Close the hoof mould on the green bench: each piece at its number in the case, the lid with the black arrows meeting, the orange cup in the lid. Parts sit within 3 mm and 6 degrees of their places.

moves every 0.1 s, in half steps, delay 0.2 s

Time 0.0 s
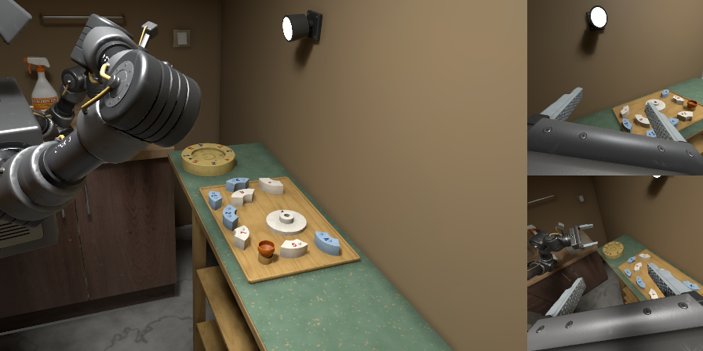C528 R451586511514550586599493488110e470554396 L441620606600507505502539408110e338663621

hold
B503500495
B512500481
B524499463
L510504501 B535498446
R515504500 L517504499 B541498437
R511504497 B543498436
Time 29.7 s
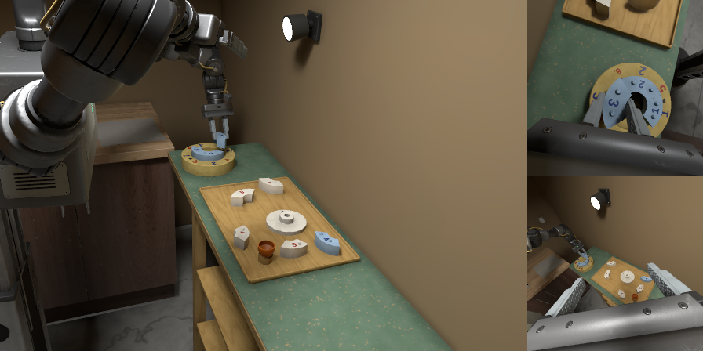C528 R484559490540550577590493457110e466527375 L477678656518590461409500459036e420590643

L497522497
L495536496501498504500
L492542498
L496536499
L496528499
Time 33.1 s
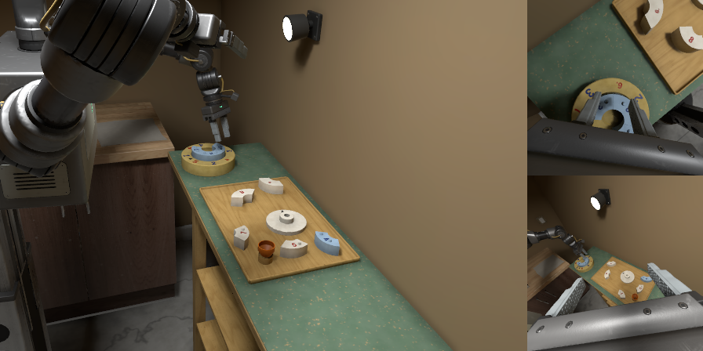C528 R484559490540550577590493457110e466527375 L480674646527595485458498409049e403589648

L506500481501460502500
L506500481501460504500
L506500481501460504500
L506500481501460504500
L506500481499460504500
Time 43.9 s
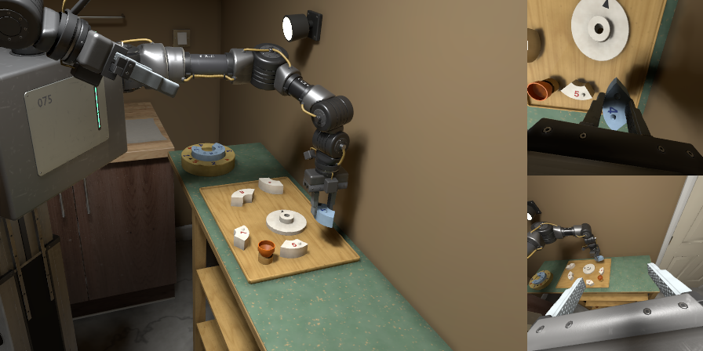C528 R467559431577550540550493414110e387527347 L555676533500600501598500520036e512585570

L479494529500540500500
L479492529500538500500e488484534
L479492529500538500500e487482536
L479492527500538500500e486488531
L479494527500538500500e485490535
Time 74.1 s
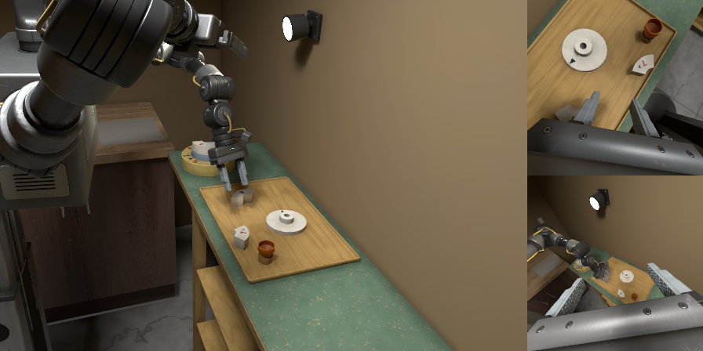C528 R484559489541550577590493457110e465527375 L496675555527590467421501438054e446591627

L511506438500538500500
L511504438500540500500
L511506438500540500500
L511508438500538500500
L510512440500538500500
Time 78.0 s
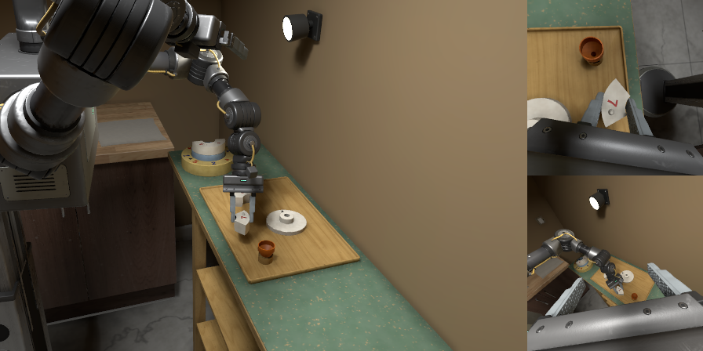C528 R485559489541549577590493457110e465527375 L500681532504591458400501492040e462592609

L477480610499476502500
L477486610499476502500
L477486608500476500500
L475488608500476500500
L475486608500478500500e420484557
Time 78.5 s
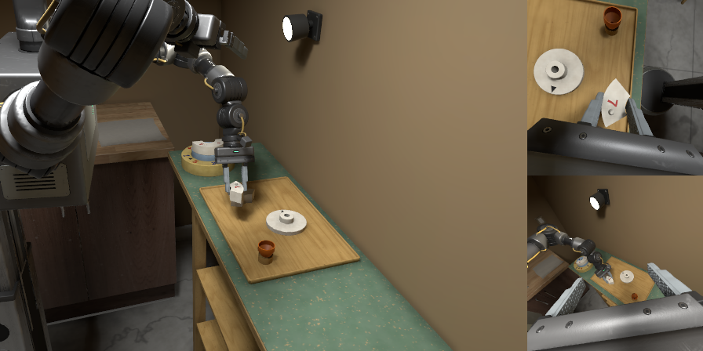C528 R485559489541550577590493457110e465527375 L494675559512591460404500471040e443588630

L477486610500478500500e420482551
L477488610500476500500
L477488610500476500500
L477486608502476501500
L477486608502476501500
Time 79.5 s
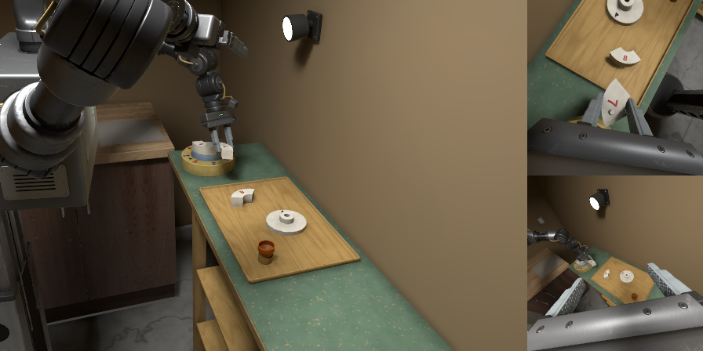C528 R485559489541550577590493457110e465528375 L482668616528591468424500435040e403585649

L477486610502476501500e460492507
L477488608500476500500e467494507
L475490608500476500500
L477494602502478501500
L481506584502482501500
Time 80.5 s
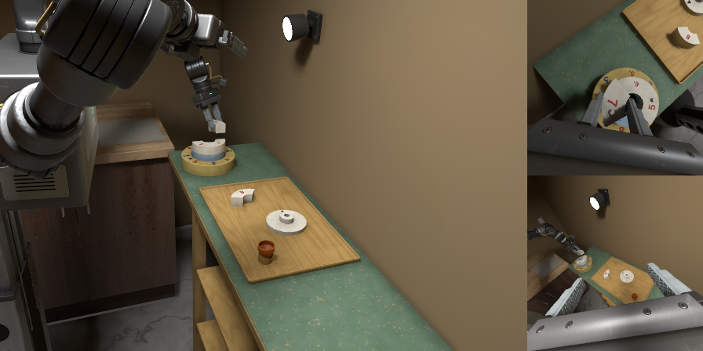C528 R485559489541550577590493457110e465528375 L472668662536591478450500413040e393585650

hold
hold
L501504498500500506500
L499512496500502513500
L500526494
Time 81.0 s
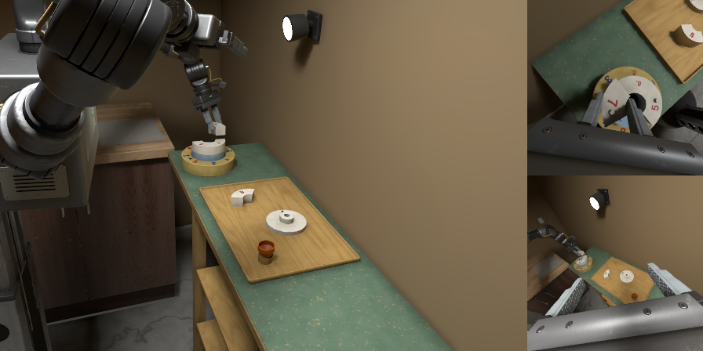C528 R484559489541550577590493457110e465528375 L472670662535591479450499413040e394585650

L498536493501500504500
L495540494
L497534497
L496528499
L499520498
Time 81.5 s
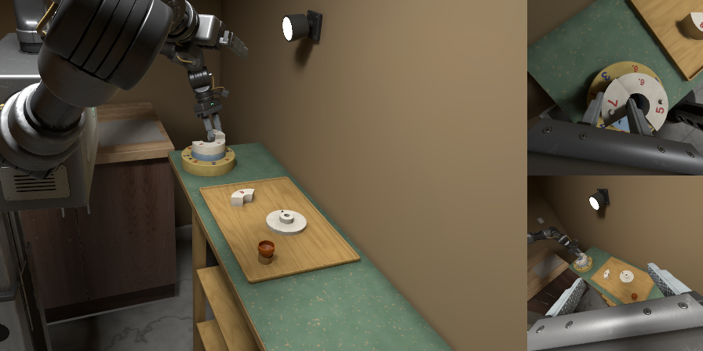C528 R484559489541550577590493457110e465528375 L471679660531593479450497414040e398588649

L501510498
hold
hold
hold
L500500500500500500500
hold
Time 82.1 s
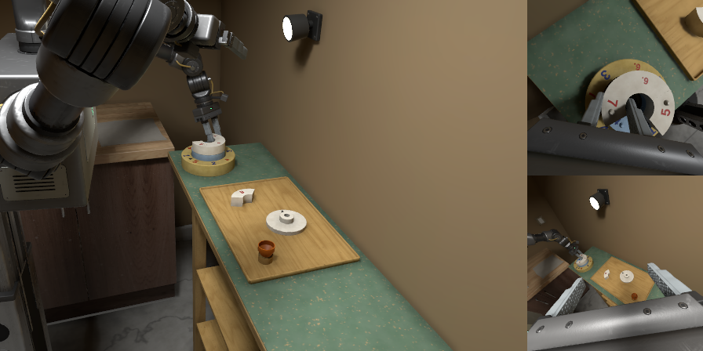C528 R484559489541550577590493457110e465528375 L471681660532592479450497414040e398589649

hold
hold
L500500500500500500513
hold
hold
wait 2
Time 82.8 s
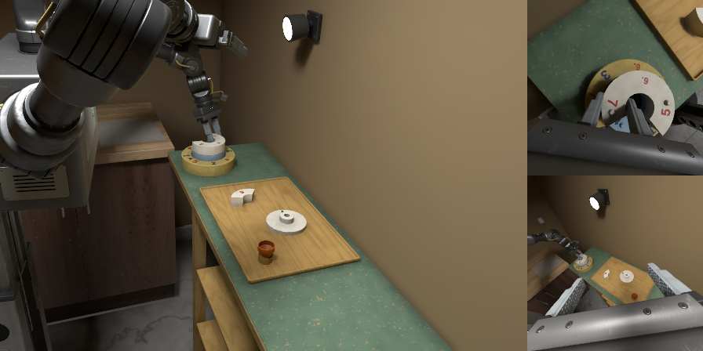C528 R484559489541550577590493457110e465528375 L471681660532592479450497414051e398589649

L500484500499500502500
L501462498
L506444481500494500500
L510438459500486500500
L519456432500476500500
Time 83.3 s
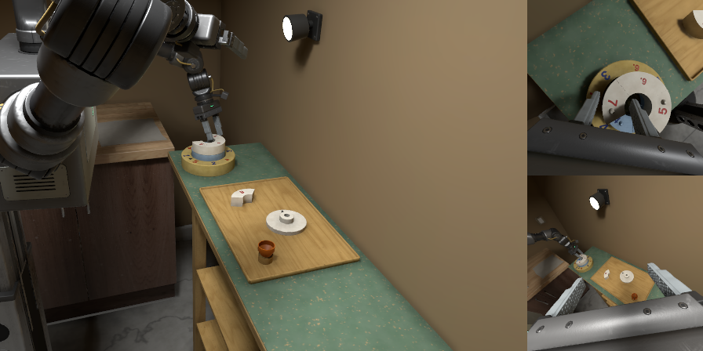C528 R485559489541550577590493457110e465528375 L472676660531593479450497413053e396587650

L526484414501468498500
L532504401501464498500
L533512399501462498500
L532514401501464498500
L533512399499464498500e557502490
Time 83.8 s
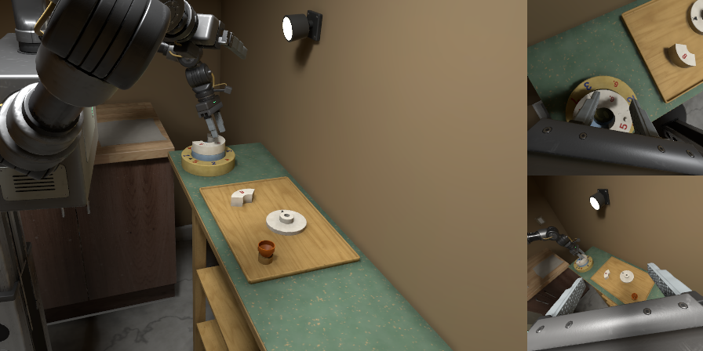C528 R484559489541550577590493457110e465528375 L478670640537592488473498404053e395587650

L530512401499462498500e571496488
L530512401501462498500e587500481
L530514401501462498500
L530514401500462500500
L530514402500462500500
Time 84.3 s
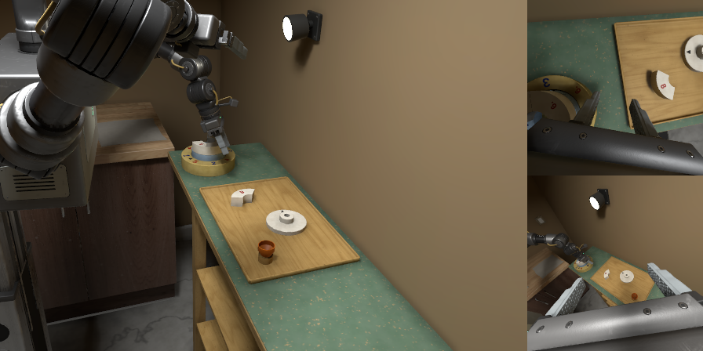C528 R484559489541550577590493457110e465528375 L486673614540592502507499400053e414587646

L530514402501464498500
L533518412501466498500
L540524424502468499500e616508414
L544528453502476501500e584508432
L544530478500486500500
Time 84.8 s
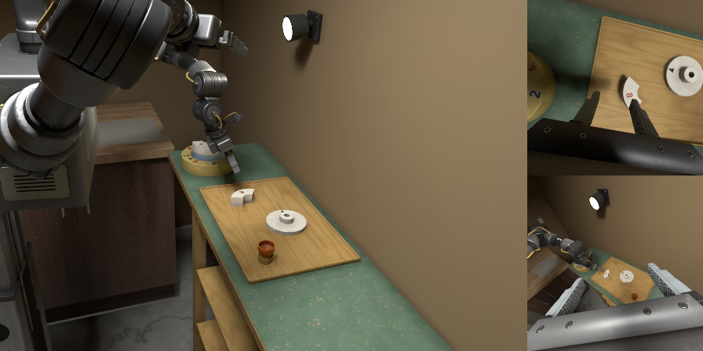C528 R485559489541550577590493457110e465528375 L494677590539591515538499407053e446590627

L530530497
L513526504
L503516505
hold
hold
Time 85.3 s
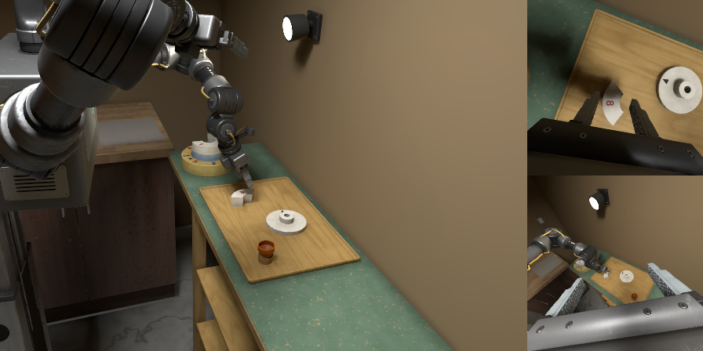C528 R485559489541550577590493457110e465528375 L502685585537591519546500411053e452594621

hold
L501514498
L500530500500498500500
L499542502
L500544500
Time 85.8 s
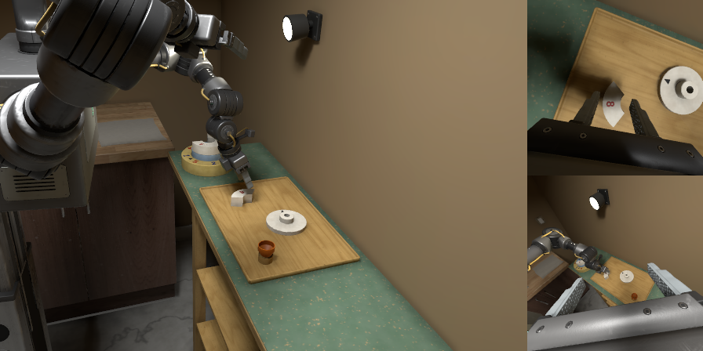C528 R485559489541550577590493457110e465528375 L502687585537591519546500411053e452596621

L501538498502500499500
L500530500
L500516500
hold
hold
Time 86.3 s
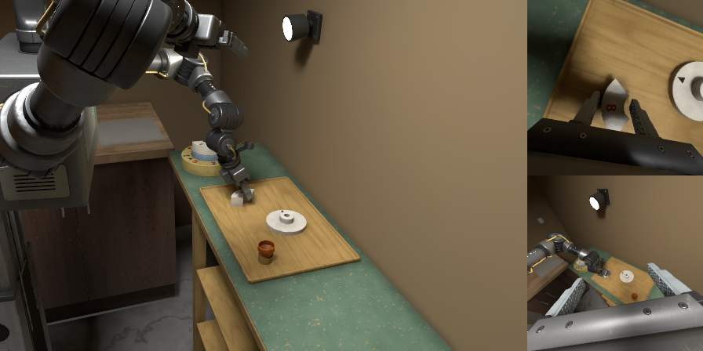C528 R485559489541550577590493457110e465528375 L502696585537591520547501411053e452602620

L500500500500500500478
hold
hold
hold
hold
hold
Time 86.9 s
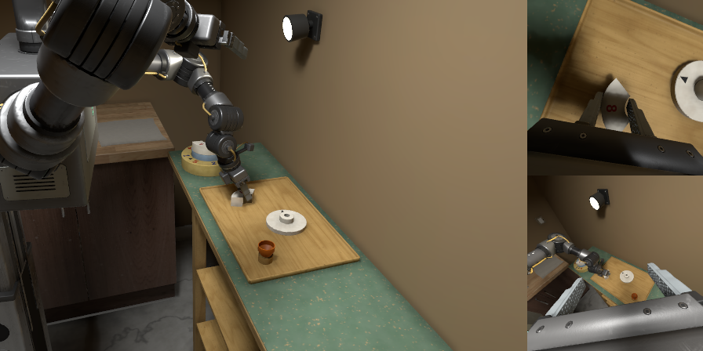C528 R485559489541550577590493457110e465528375 L502697585537591520547501411041e452602619

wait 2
L498476499
L497452503
L491428516498498499500
L480420531500496500500e479442529
L467428555500492500500e460444540
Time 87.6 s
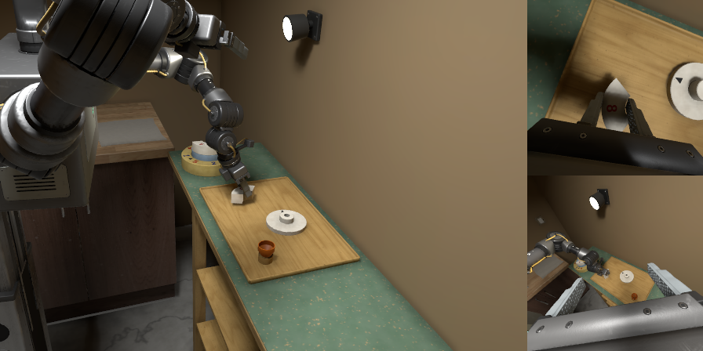C528 R485559489541550577590493457110e465528375 L502690586537591520546500411041e451597622

L454444574500488500500
L446462588500488500500
L447472592500488500500
L444480594500486500500
L445480590500486500500
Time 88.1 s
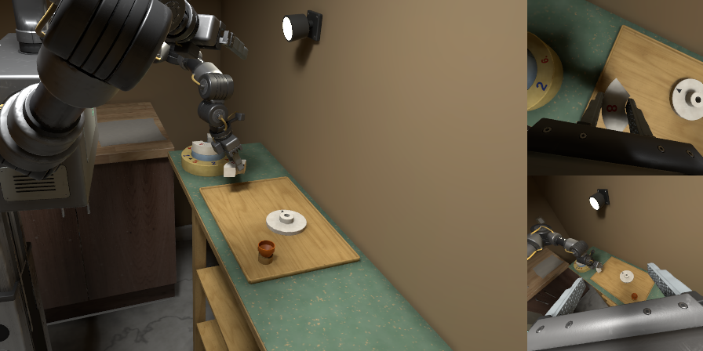C528 R485559489541550577590493457110e465528375 L491675603536591523554500416041e435587636

L445480590500488500500e405486544
L445480590500488500500
L443480591500486500500
L442478593502486501500
L444478594502486501500
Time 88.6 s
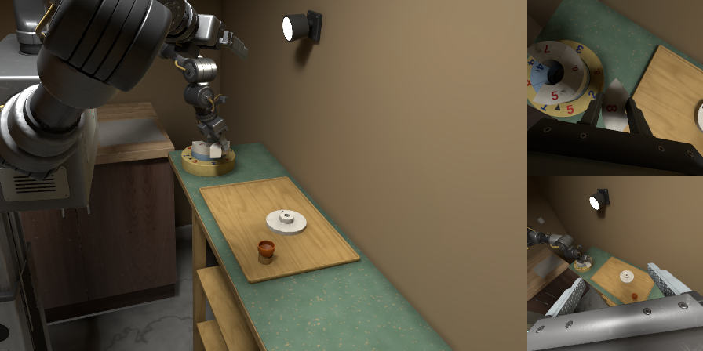C528 R485559489541550577590493457110e465528375 L477670627533591526563499423041e409585647

L445480592500486500500
L445482590500486500500
L448488587500488500500
L455502572500490500500
L468514551500492500500
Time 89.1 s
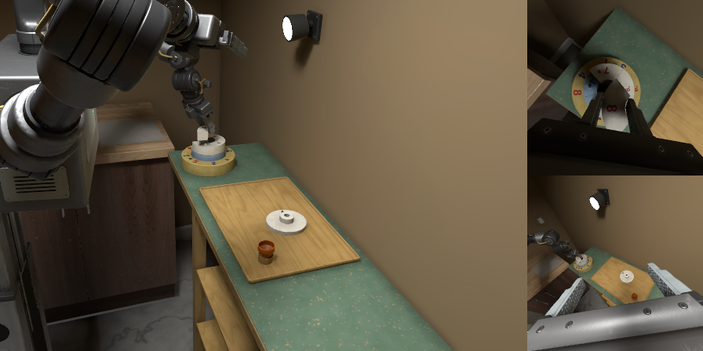C528 R484559489541550577590493457110e465528375 L463665651529591530572499431041e386586651

L484520526
L495520509e498498499
L500512500
hold
hold
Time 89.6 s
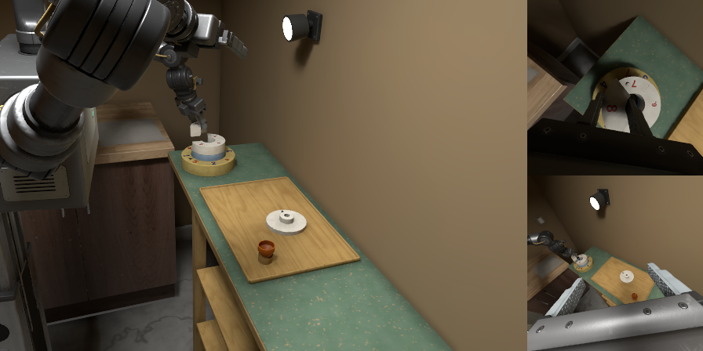C528 R485559489541550577590493457110e465528375 L457669660528591531575500434041e381586651

hold
L503512497
L504526495502502501500
L506534495
L505534497
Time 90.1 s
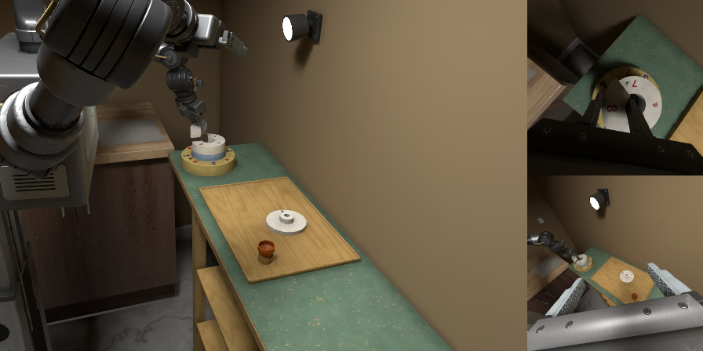C528 R484559489541550577590493457110e465528375 L457671660528591531575499434041e382587651

L503532497
L501528496
L501522498
L501516498
hold
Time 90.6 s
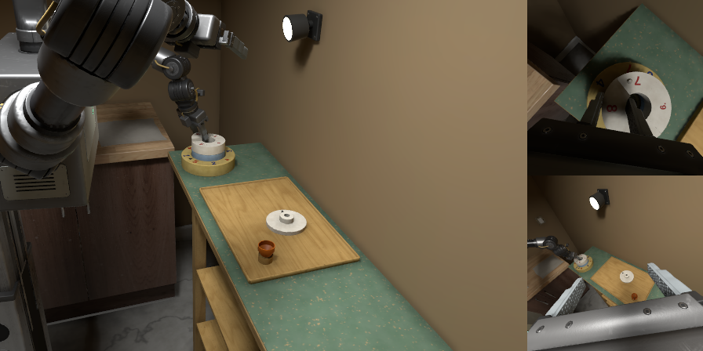C528 R484559489541550577590493457110e465528375 L458680659528591532575500434041e385589651

L500502500
hold
hold
L500500500500500500511
hold
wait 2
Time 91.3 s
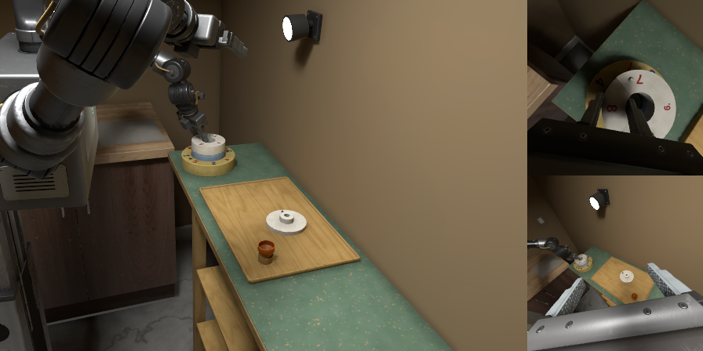C528 R484559489541550577590493457110e465528375 L458681659528591532575501434041e386589651

hold
hold
L500488500
L500464500
L507442490500506500509
L521434471500516500500
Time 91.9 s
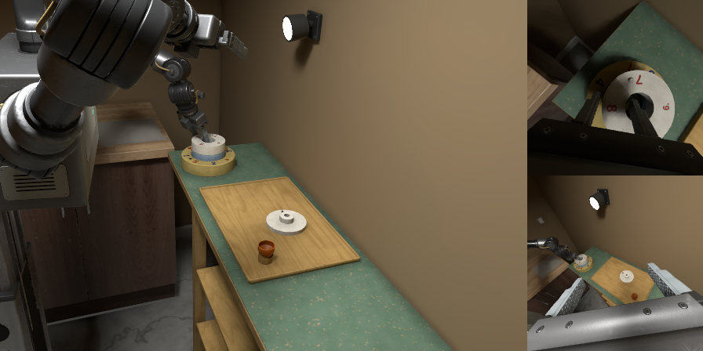C528 R485559489541550577590493457110e465528375 L458678659528591532575500433052e385589651

L536448452500528500500
L547474441501534498500
L553494435501538498500e536492498
L552506432500540500500
L552506434500540500500
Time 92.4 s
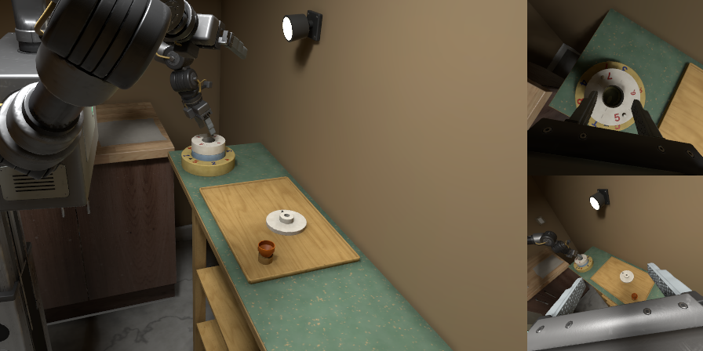C528 R484559489541550577590493457110e465528375 L468668647536590524556500417061e389586650

L550508432500540500500
L550506432501540498500
L551506430499540498500
L550506432498540499500
L550506432500540500500e555496490
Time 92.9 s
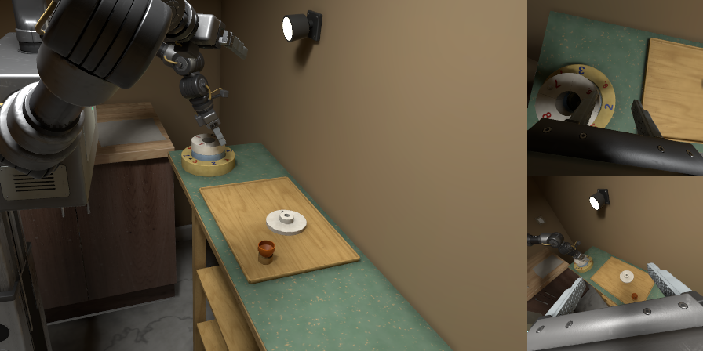C528 R484559489541550577590493457110e465528375 L481670629542590511524500403061e400586649

L550506432500540500500
L550504432499538498500
L548506431499538498500
L548506431501540498500
L548506431500540500500
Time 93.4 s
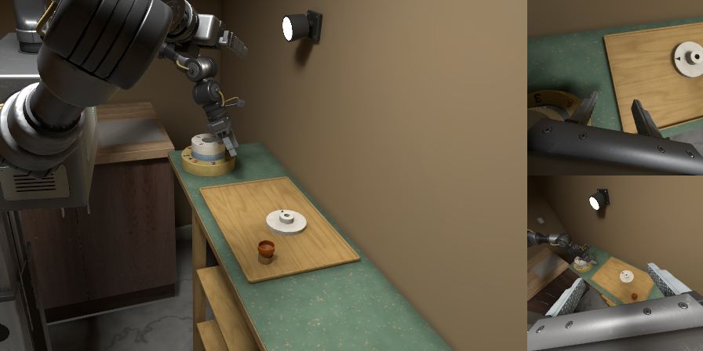C528 R485559489541550577590493457110e465528375 L494671612544590495488500401061e414587646

L548506433498540499500
L548506431498540499500e561502471
L546506432499540498500e564498467
L546504432501540498500
L546506432500538500500
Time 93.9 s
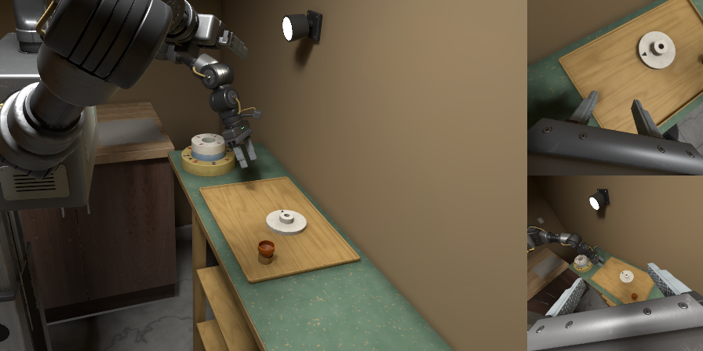C528 R485559489541550577590493457110e465528375 L507673594540589479454500411061e430587638

L548504431498538499500
L546506432498540499500
L543506434500540500500
L545506434501540498500
L545506434499538498500
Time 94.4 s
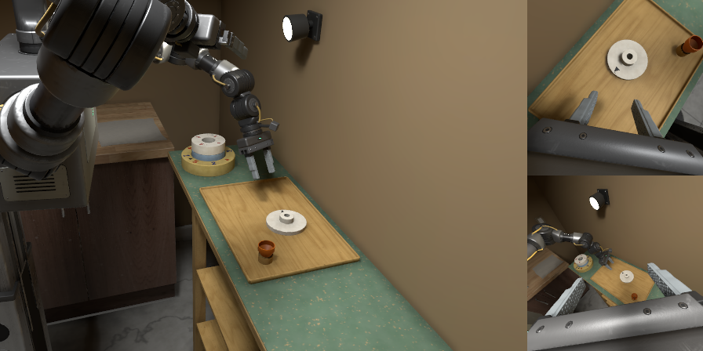C528 R485559489541550577590493457110e465528375 L519675576530589466425499434061e447588626

L543506434498538499500
L543508436500538500500
L542512438500538500500
L538520445500532500500
L527528458500524500500
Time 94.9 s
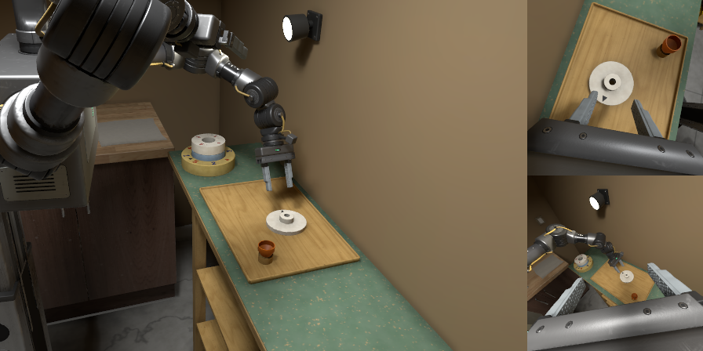C528 R484559489541550577590493457110e465528375 L530677559516589457407499463061e463590607

L516532476501516498500
L507532492
L500522500
L499510502
hold
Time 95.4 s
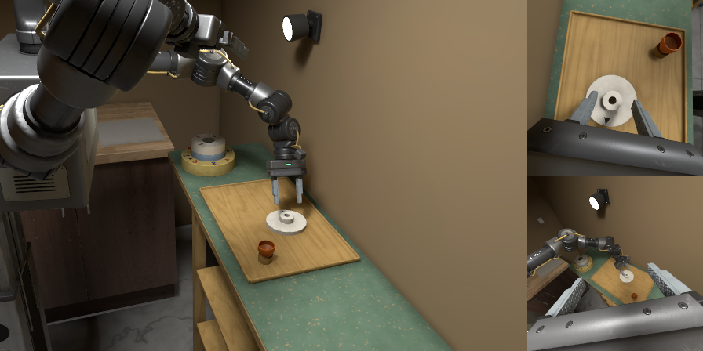C528 R485559489541550577590493457110e465528375 L534684553511589455403500476061e469594596

hold
hold
L500514500
L500530500
L500542500
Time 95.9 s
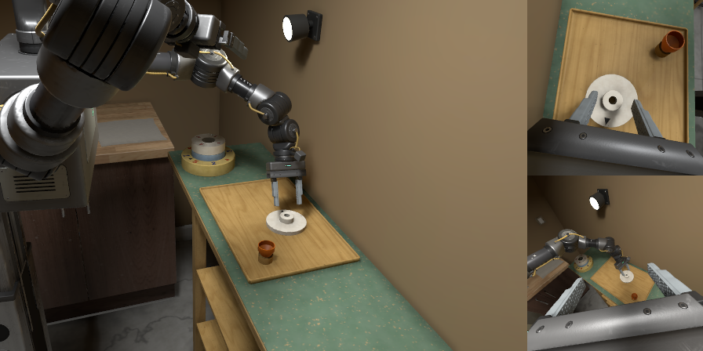C528 R485559489541550577590493457110e465528375 L534685553511589456403500475061e469595596

L502542499
L501538498
L501528498
L499516502
L499506502
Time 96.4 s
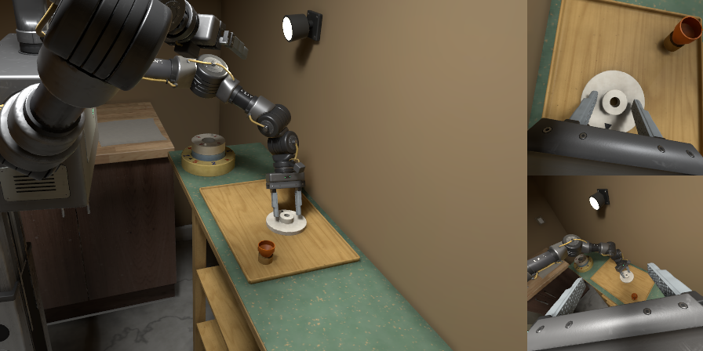C528 R485559489541550577590493457110e465528375 L535695553511589455403500476061e470602592

hold
L500500500498500499473
hold
hold
hold
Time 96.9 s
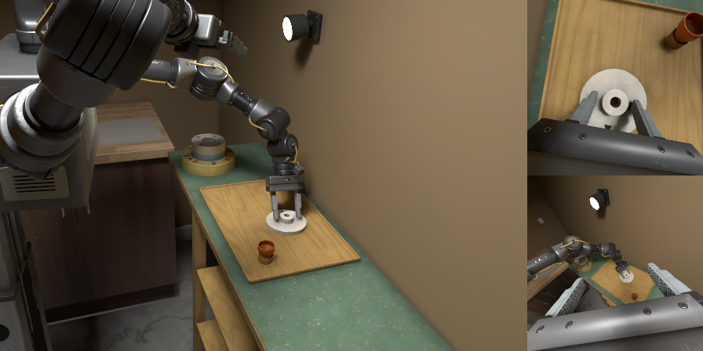C528 R485559489541550577590493457110e465528375 L535696553511588455403500476051e470603592

hold
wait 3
L500474500
L499444502502498501500
L491416516500490500500
L476412530500480500500
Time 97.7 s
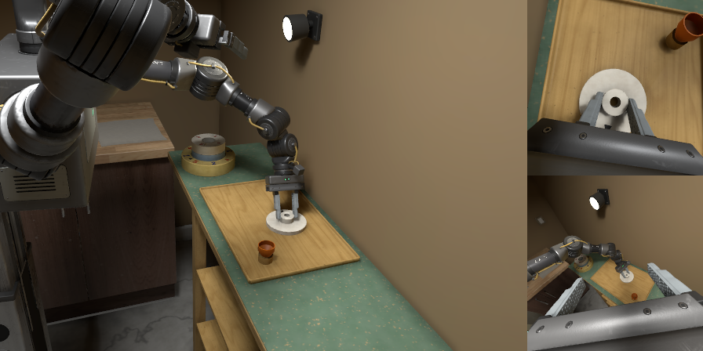C528 R485559489541550577590493457110e465528375 L535693553511588455403500475043e470599594

L466430550500470500500
L458454560498464499500
L455476566498460501500
L457482566500460500500
L457486564500460500500
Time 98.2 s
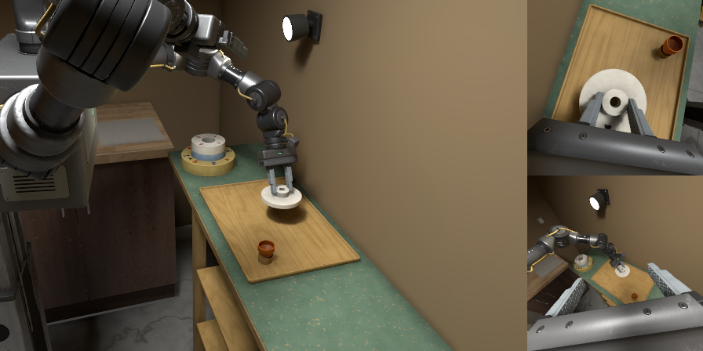C528 R484559489541550577590493457110e465528375 L527677564522589459412500453043e457590616

L455486566500460500500
L453486565499460502500e435490555
L454486568500460500500e439490550
L454486568500460500500e440490544
L454488568500460500500
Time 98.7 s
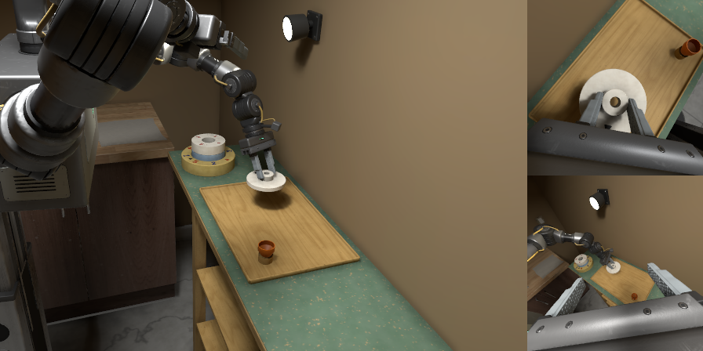C528 R485559489541550577590493457110e465528375 L516673581535589470435500424043e440588632

L454486568500460500500
L452488567499460502500
L454486568500458500500
L454486568500460500500
L454486568500460500500
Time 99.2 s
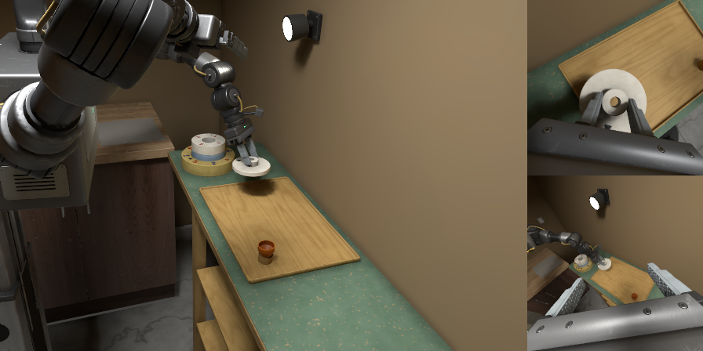C528 R485559489541550577590493457110e465528375 L504670599543589484466500406043e423587642

L454484568500460500500
L452486567500460500500
L450486566500460500500
L450486566500460500500e452486514
L452486569500460500500
